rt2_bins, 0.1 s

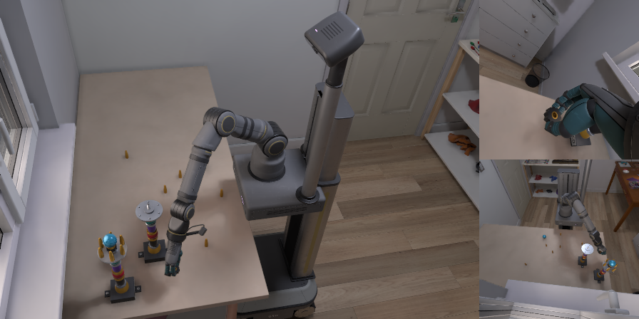R 457 348 104, 0 0 -100, 52 86 0, 23, tips 13 20 105, 20 56 106, 5 56 105. Base. Camera 467 1190 1453, -17 -69 -70, -98 19 5

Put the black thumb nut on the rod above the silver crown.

0 132 122 145 128 128 124 230 128 129 128 128 128 128 128 128 128 128 128 128
